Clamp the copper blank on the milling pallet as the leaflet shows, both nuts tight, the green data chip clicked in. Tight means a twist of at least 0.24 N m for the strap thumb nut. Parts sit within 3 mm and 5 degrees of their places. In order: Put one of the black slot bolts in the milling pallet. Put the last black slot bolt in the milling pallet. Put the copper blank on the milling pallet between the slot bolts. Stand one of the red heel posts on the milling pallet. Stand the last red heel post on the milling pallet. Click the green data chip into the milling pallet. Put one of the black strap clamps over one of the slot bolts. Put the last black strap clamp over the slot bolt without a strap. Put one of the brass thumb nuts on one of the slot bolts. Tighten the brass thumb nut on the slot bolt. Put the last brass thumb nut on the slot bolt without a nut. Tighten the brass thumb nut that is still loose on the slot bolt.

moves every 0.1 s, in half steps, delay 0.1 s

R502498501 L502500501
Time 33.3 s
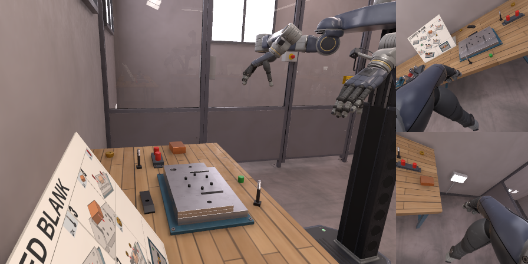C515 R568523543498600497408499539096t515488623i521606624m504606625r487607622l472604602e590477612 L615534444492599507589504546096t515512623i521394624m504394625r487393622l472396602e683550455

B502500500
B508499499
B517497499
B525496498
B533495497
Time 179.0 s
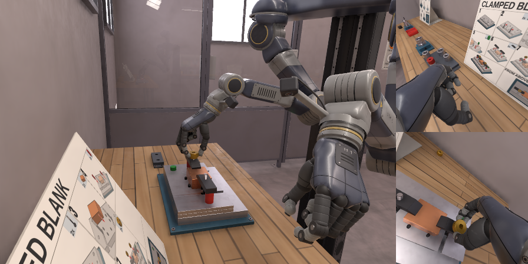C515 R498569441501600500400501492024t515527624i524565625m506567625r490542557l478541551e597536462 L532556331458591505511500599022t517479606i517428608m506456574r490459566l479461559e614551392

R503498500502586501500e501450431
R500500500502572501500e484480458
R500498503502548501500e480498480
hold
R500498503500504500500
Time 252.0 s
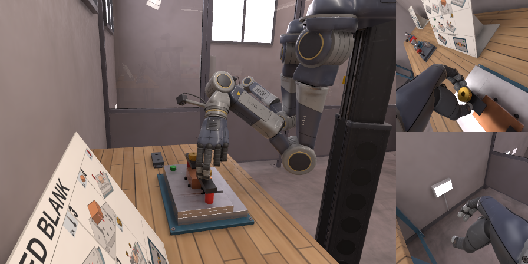C515 R526568594455579458432500573042t515518624i524575625m506575625r490540566l479539559e606562538 L506569408500600500519500598038t515479624i524427625m507427625r490460566l479461560e574564427

Lt500495500i500504500m500505500
L501500498502502501500
L502500497502504501500t500495500i500504500m500505500
L502500497500506500500t500496500i500504500m500505500
L501500498500508500500t500501500i500504500m500505500
L501500498500514500500i500504500m499500500
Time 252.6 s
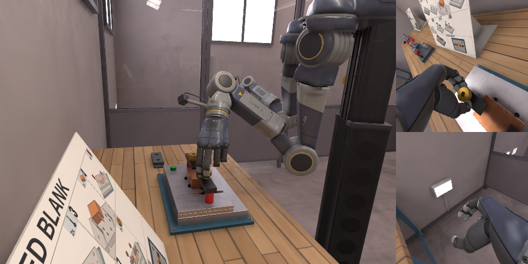C515 R526568594455579458432500573042t515518624i524575625m506575625r490540566l479539559e606562538 L506569408500600500523500597028t516475625i524433625m507433626r490460566l479461560e575565426

L501500498500534500500t500493499i500501500m500502499r500500499l500500499
L503500500500554500500t500484496i499503499m500504498r500500497l500500498
L504500498500576500500t501483496i499504499m500506498l501500497
L502500497500594500500t500489497r500500497e564486393
L502500497502600501500t499488497i499506498m500507497r500500497l501499497
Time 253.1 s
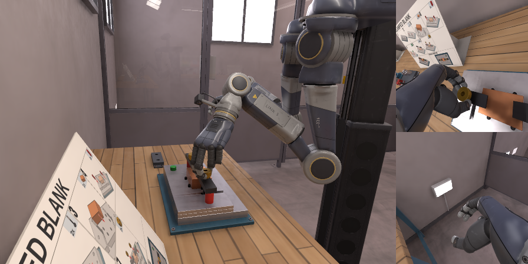C515 R526568594455579458432500573042t515518624i524575625m506575625r490540566l479539559e606562538 L506570408500600499573500569025t517472624i524432625m506433625r490460563l479461557e586564407

L501500498503602500500t499487496i499507498m500508497r500500497
L501500498501602498500t499485496i499508498r500500497l500500498e553470437
L501500498502602501500i499507498r500500497l500500498
L501500498502602501500l500500498e508480449
L502500497502602501500r500499497l500499498
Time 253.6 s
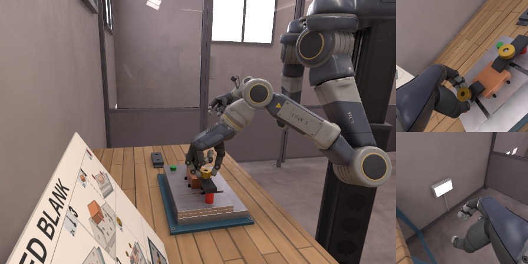C515 R526568594455579458432500573042t515518624i524575625m506575625r490540566l479539559e606562538 L506570408501600499598499479024t516473624i524433625m506434625r490460559l479460553e597557390

L502500497502602501500
L500500497503602500500
L500500497503602500500t499485496r500499499l500499499
L501500498502602501500
L501500498502602501500
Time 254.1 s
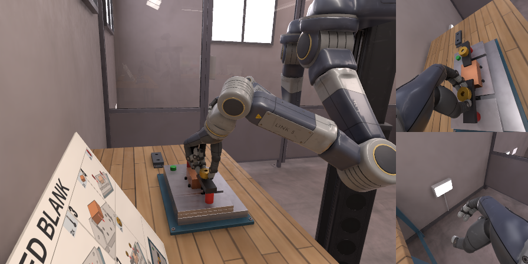C515 R526568594455579458432500573042t515518624i524575625m506575625r490540566l479539559e606562539 L506570407501600500547499412024t516473624i524433625m506434625r490459557l478459552e586549371

L500498500500598500500r499498499
L502498501500584500500
L503500500502564501500
L503498500502536501500
L503498500500512500500
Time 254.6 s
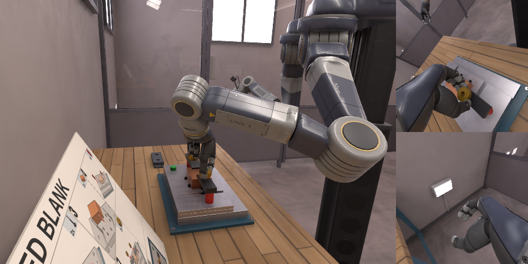C515 R526568594455579458432500573042t515518624i524575625m506575625r490540566l479539559e606562539 L506570407500600500473500404024t516473624i524433625m506434625r490457556l478459551e565536359

hold
hold
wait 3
L504496501
hold
L502498501
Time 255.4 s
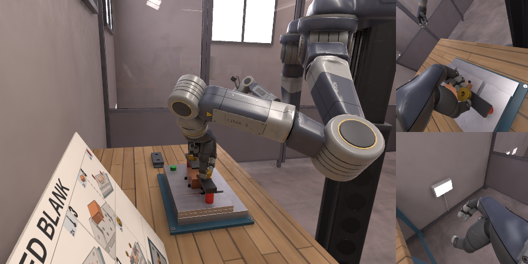C515 R526568594455579458432500573042t515518624i524575625m506575625r490540566l479539559e606562538 L506570407500600500471500404024t516473624i524433625m506434625r490457556l478459551e564535358

hold
Lt498485496
hold
Lt499492498i500503499m500504499
Lt501500500i500499500m500501500
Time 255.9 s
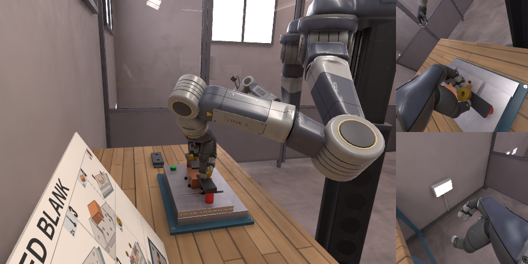C515 R526568594455579458432500573042t515518624i524575625m506575625r490540566l479539559e606562538 L506570408500600500471500404024t515473624i524433625m506434625r490457556l478459551e564535358

L503498500500498500500t501502500i500498500m500499500
L503498500500496500500t500503500i500497500m500497500
L503498500500480500500t500503500i500496500m500496500
L503498500500458500500t500504500i500496500m500495500r500501502l500501502e539526514
L503500500500434500500r501503503l500501504
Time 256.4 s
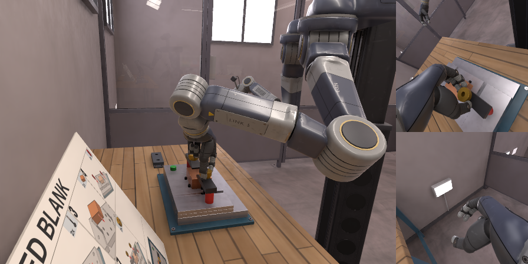C515 R526568594455579458432500573042t515518624i524575625m506575625r490540566l479539559e606562538 L506569408500600500478500403031t516476624i524430625m506430625r490457556l478459551e566536359

L503500500500412500500t499502500r500502506l500501503
L502498501500400500500t499501500r500501504l501501505
L503498502499398502500l501501504e582552570
L503500502500398500500r500500502l501501504
L502500501500398500500r500500502
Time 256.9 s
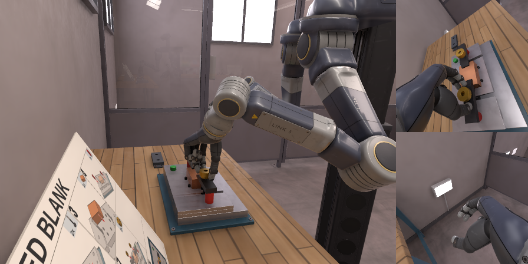C515 R527568594455579458432500573042t515518624i524575625m506575625r490540566l479539559e606563539 L506570407500600500556499417037t515479624i524427625m506427625r490460562l478461557e587548371

L500498500498398499500r500500502
L500498500498396499500r500500502
L501498498500396500500r500500502
L502498497499398502500
L502500497497398500500e463522547
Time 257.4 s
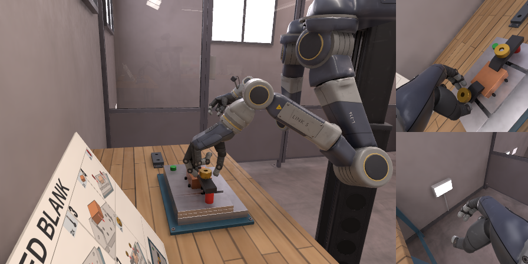C515 R526568594455579458432500573042t515518624i524575625m506575625r490540566l479539559e606563539 L506569408501600501600499500037t515479624i524427625m506427625r490460565l479461559e597558393

L501500498498396499500
L501502498500396497500
L503504500500396497500
L504504501500406497500
L504502501498424496500
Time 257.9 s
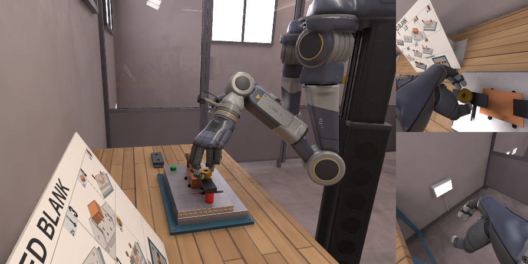C515 R526568594455579458432500573042t515518624i524575625m506575625r490540566l479539559e606562539 L506569408499600501556500583037t515479624i524427625m506427625r490460566l479461559e582565414

L506502499498448496500
hold
hold
hold
L501502498500500500500
